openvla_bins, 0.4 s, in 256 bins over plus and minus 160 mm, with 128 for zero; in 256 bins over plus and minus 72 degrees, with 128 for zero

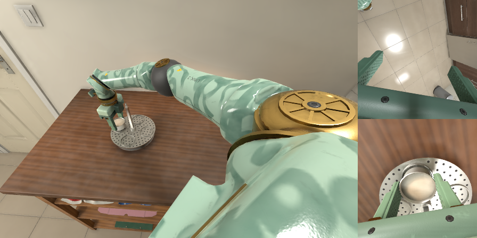R -267 15 728, 1 70 72, 23 -70 68, 54. L -373 243 158, -13 95 27, -56 15 -82, 110. Base. Head -53 46. Camera 610, 0 -70 -72

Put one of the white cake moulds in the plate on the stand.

128 132 131 128 128 128 111 128 128 128 128 128 128 255 128 128 128 128 128
